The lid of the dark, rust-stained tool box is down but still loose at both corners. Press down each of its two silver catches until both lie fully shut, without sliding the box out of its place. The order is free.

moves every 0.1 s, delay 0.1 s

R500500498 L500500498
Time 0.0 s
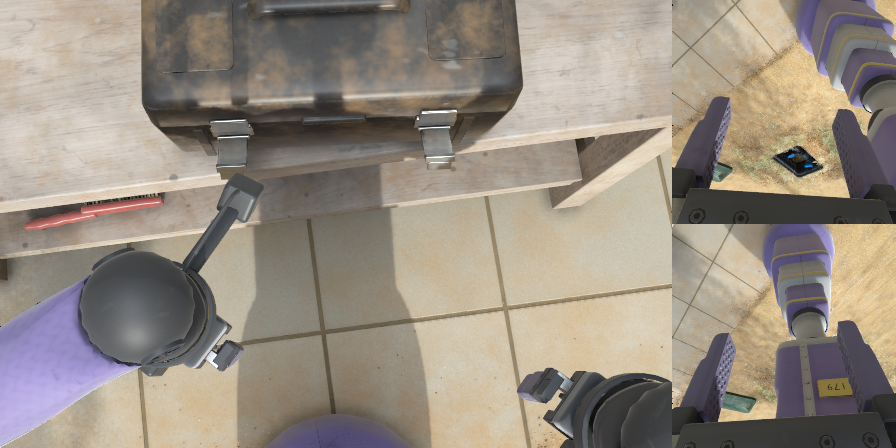C580 R545645240500600500580500440068e563610188 L473661258500600500580500440068e430626225

L500504502503502501500
L500509509507506504500
L500515517512509506500
L500521524516512508500
L500524527518514509500
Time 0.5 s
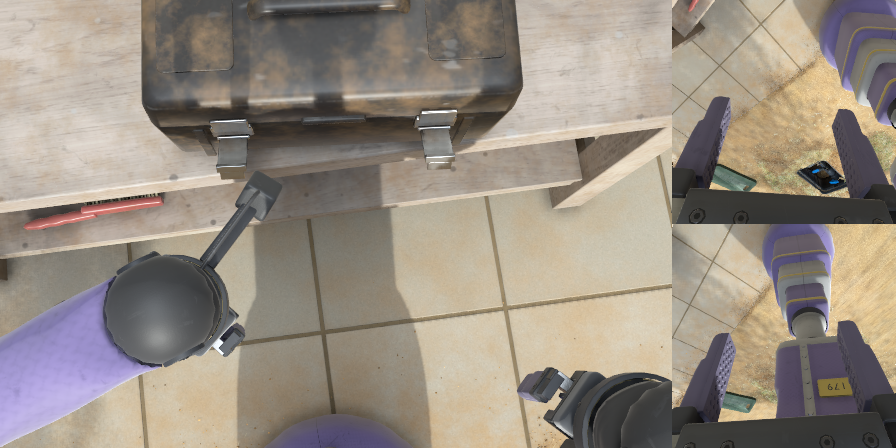C580 R545645240500600500580500440068e563610188 L473668266492598517570517431068e430627228

L500525527519514510500
R500501497 L500525525519514510500
L501524524519515509500
L501525524519515509500
L501526523519514510500
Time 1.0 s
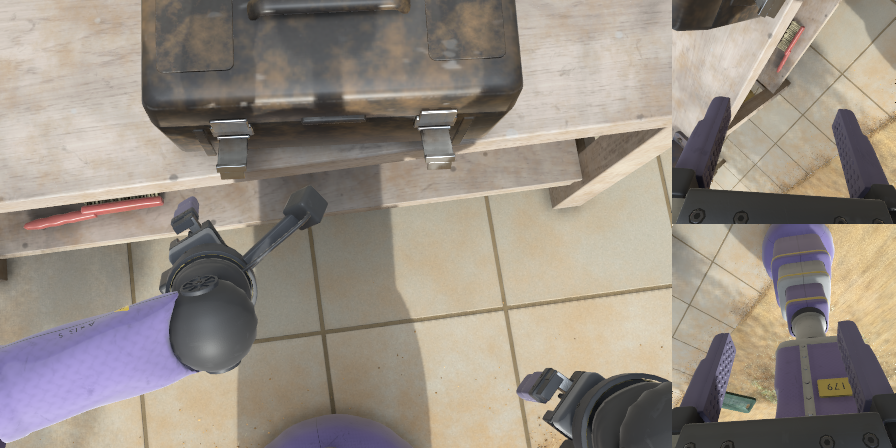C580 R544645240500600500580500440068e563610188 L473682281485584553543554428068e431632232

L501526522519514510500
L501526521519515509500
L501527519518515509500
L501528517518514510500
L501524513516512508500
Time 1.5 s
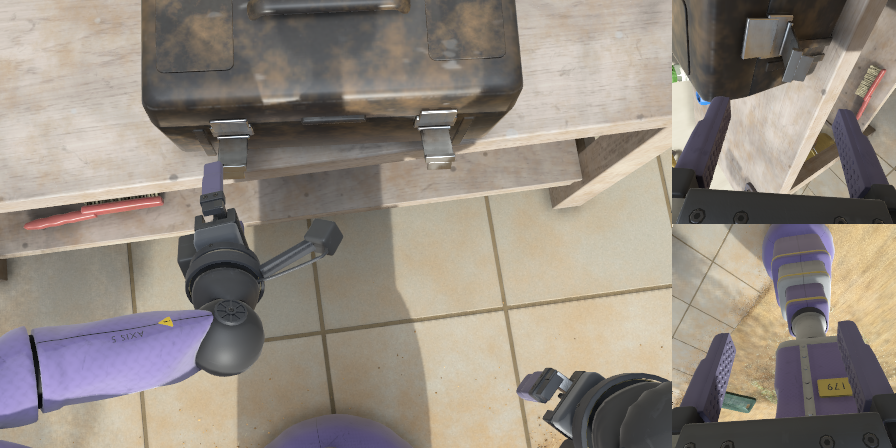C580 R544645240500600500580500440068e563610188 L474697294490558581513582444068e432643238

L501518507512510506500
L500511503508506504500
hold
hold
hold
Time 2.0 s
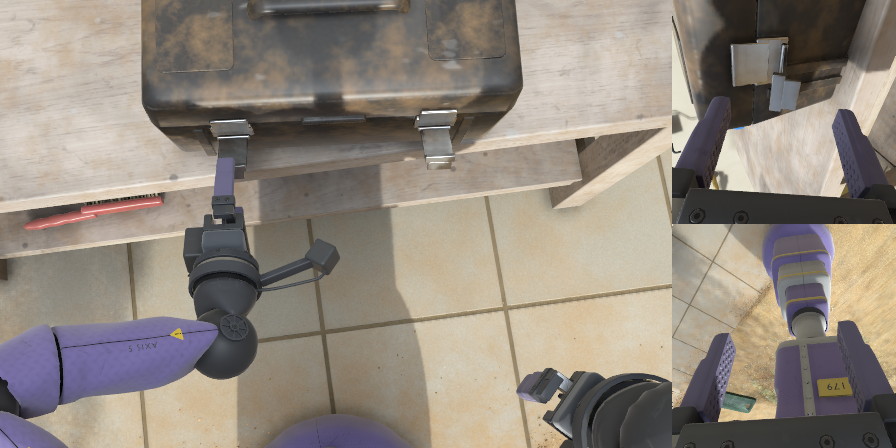C580 R544645240500600500580500440068e563610188 L474702296495547588502588453068e432649240

hold
hold
L500500497
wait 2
L500499500
L500500509
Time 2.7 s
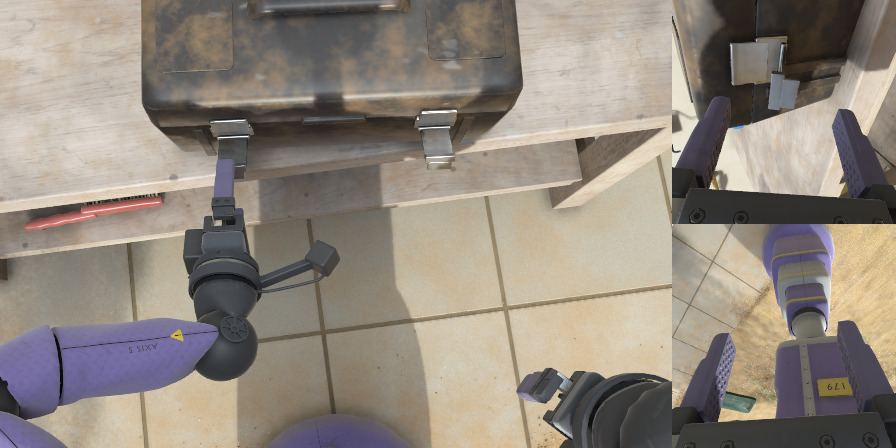C580 R544645240500600500580500440068e563610188 L474702296495547588502588453068e432649240

L499501518500501500500
L499499521
L499495519
L499490513
L500486507
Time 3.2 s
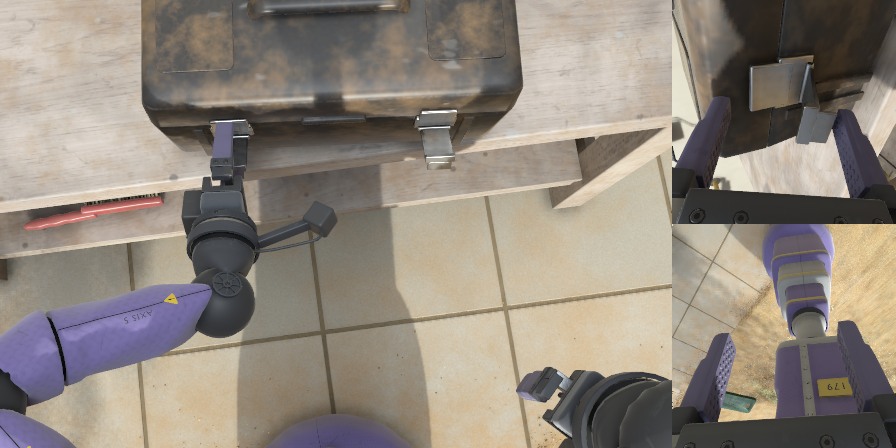C580 R544645240500600500580500440068e563610188 L474700307496547588502588453068e433652240

L500486506499500500500
L500488508497500500500
L499493510493500500500
L499497511491500500500
L499500509491500499500
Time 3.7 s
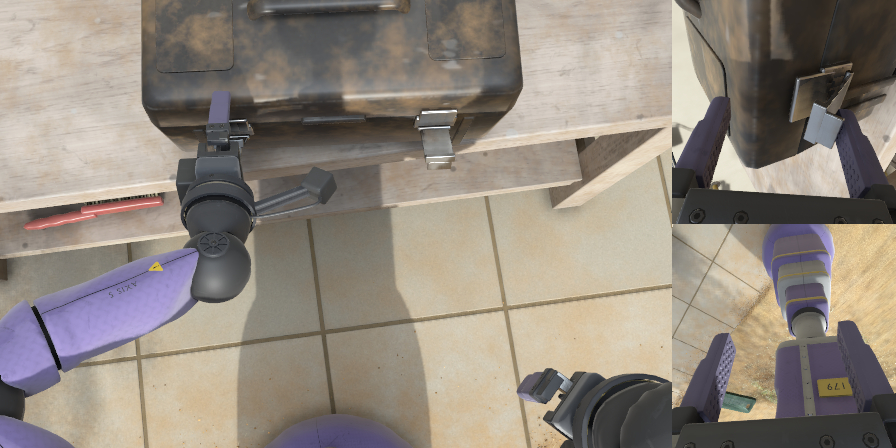C580 R544645240500600500580500440068e563610188 L473695313496556583502583445068e433652240

L499501506492500499500
L500501502
hold
L500500498500500500500
L500500498500500500468
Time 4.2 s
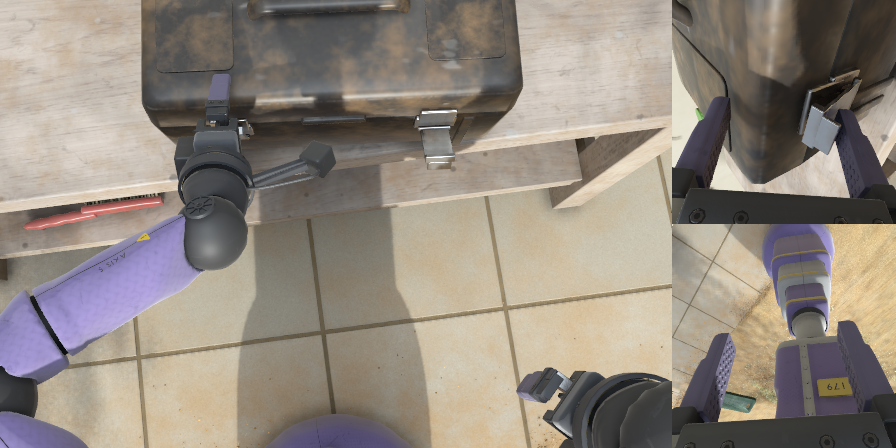C580 R544645240500600500580500440068e563610188 L473696315497562579503579438068e434655241

hold
hold
hold
hold
hold
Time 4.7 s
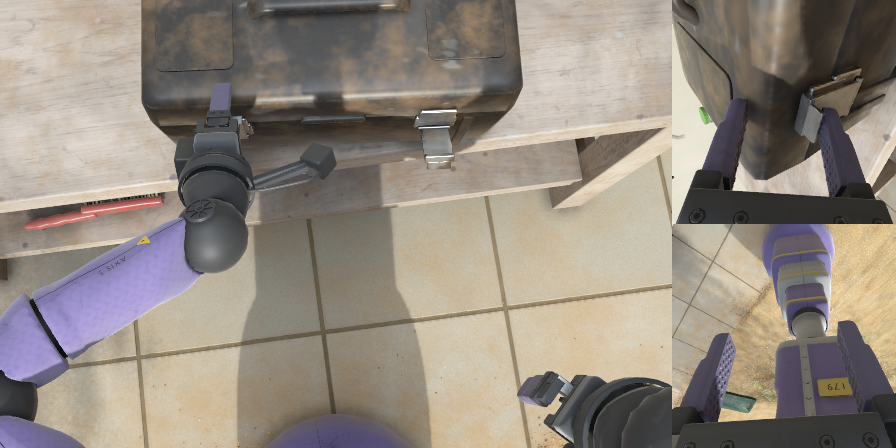C580 R545645240500600500580500440068e563610188 L473695315497560580503580440046e434655241

hold
L499504500500500500500
L499505500501500500500
L499505501500500500500
hold
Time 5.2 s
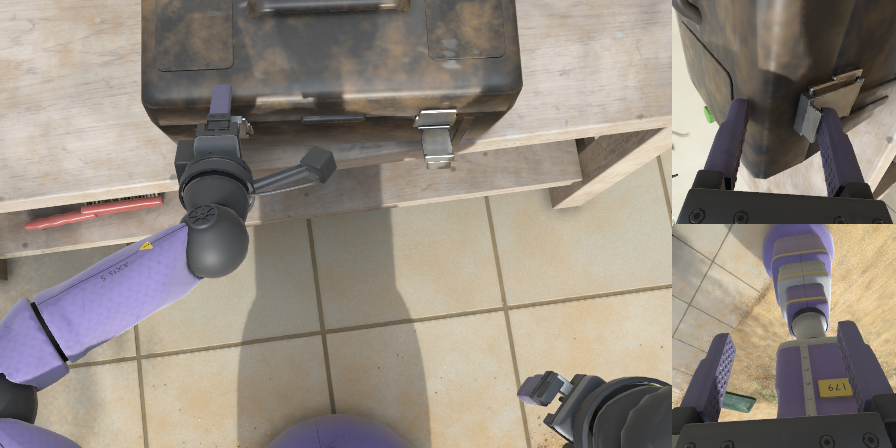C580 R545645240500600500580500440068e562610189 L473695315497558582502582442045e434655241

hold
hold
L500500496498500500523
L502496491
L512494482500500500500
L525494474501500500500
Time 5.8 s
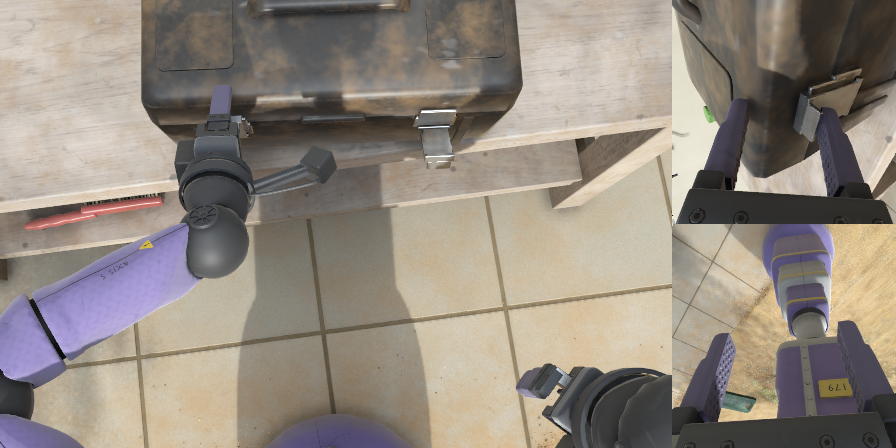C580 R544645241500600499580499440068e563610188 L474694313496558581503581442054e433653241

L536499474502500500500
L544505477503500500500
L549509482503500500500
L551510486504500500500
L551511489504500500500
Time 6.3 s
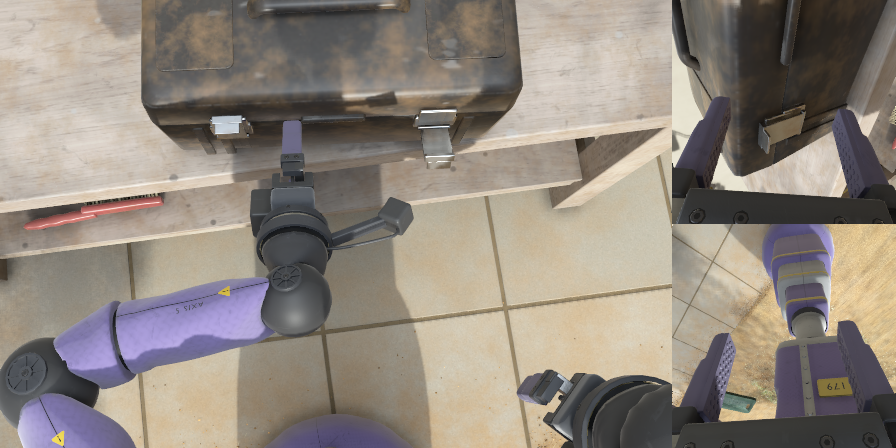C580 R544645240500600500580500440068e563610188 L497696302496554584503584446068e449679246

L551511490504500500500
L552510492504501500500
L550509495503501500500
L540507497503500500500
L527504498
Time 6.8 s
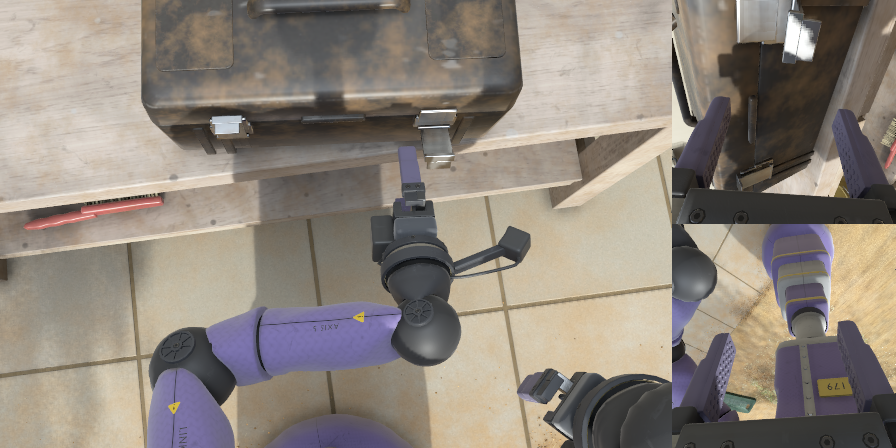C580 R545645240500600500580500440068e563610188 L523701299496549587502587451068e471689247

L513502498
hold
hold
hold
hold
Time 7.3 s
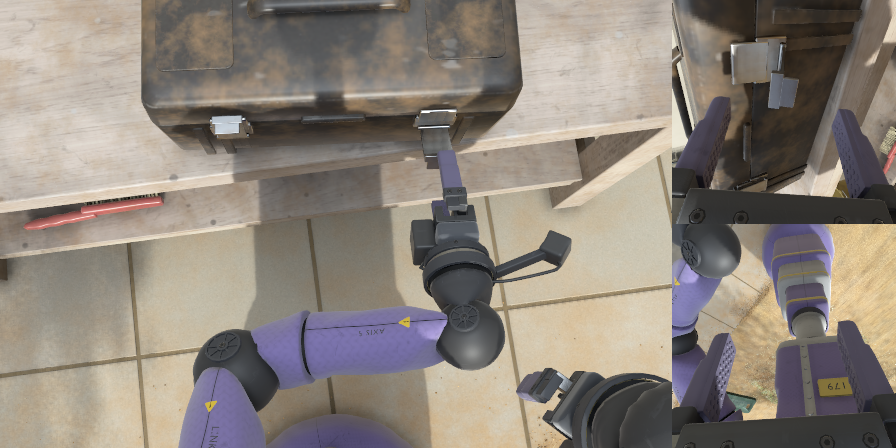C580 R544645240500600500580500440068e563610188 L530702299496547588502588453068e478690247

hold
L500501499
hold
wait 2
L498501509501501500500
L497501520
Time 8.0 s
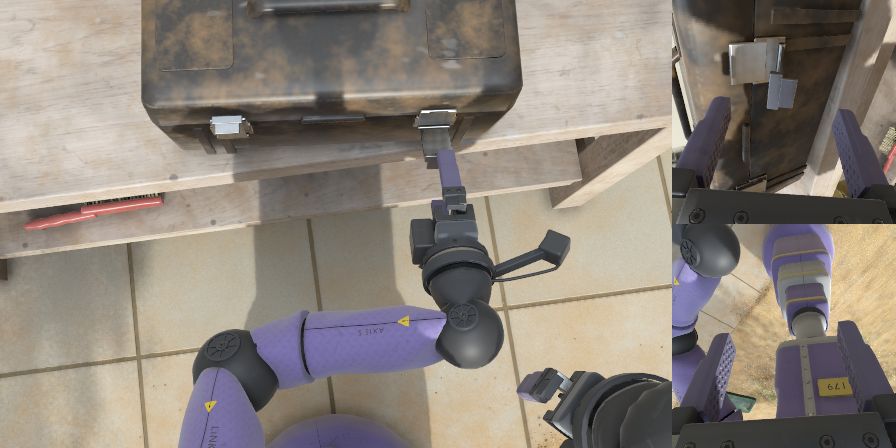C580 R545645240500600500580500440068e563610188 L530702299496547588502588453068e478690247

L498498523
L499495520
L500490513
L500485507
L500485506499500500500
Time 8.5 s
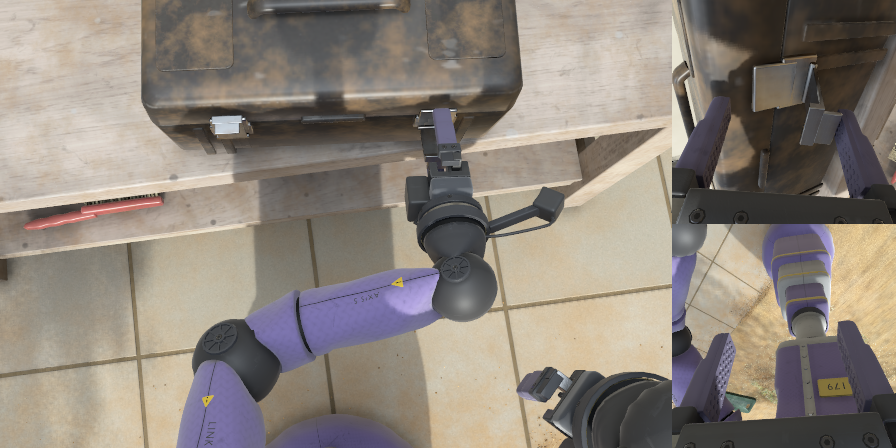C580 R544645240500600500580500440068e563610188 L529699310496547588502588453068e479686250

L500489508497500500500
L499493510494500499500
L499497510491500499500
L500500509491500500500
L500501507492500500500
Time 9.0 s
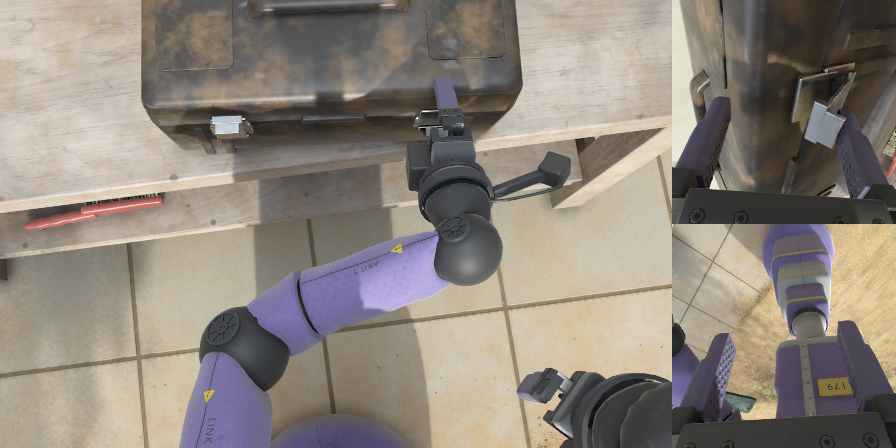C580 R544645240500600500580500440068e563610188 L529695316497555583503583445068e481682252

hold
hold
L500500498500500500500
L500500498500500500469
hold
hold
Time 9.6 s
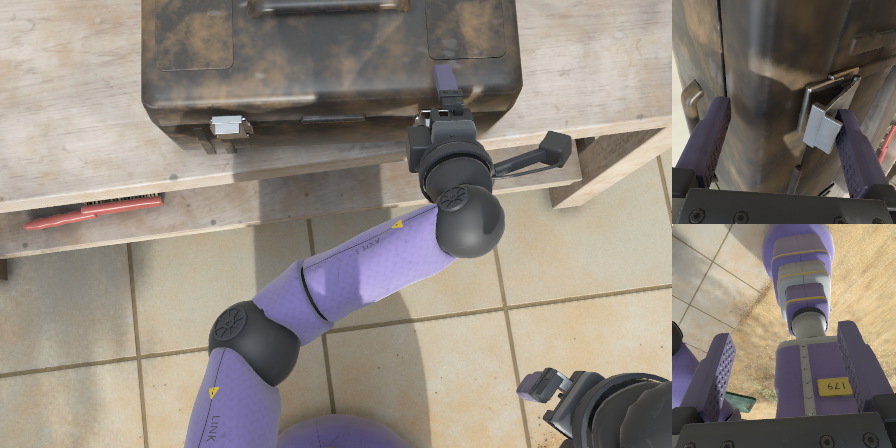C580 R544645240500600500580500440068e563610188 L529696318497561579502579439068e483680253

hold
hold
hold
L499504499499500500500
L499505500500500500500
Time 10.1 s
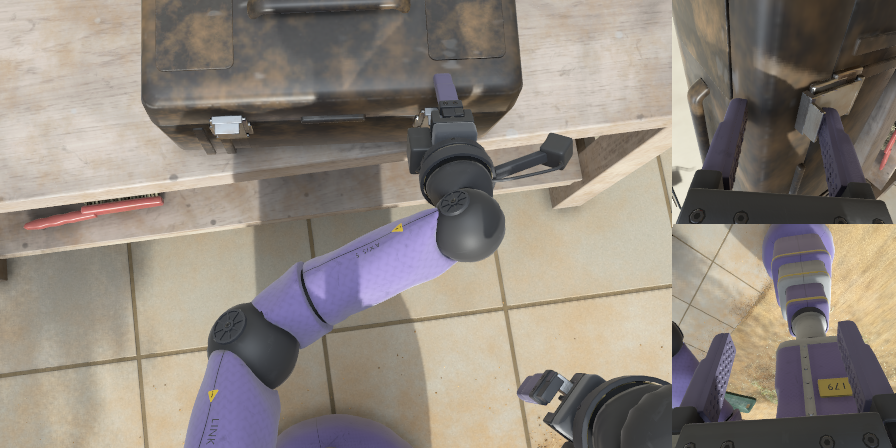C580 R545645240500600500580500440068e563610188 L529695318497559581503581441046e483680253

L499505501500500500500
L499505501499500500500
hold
hold
hold
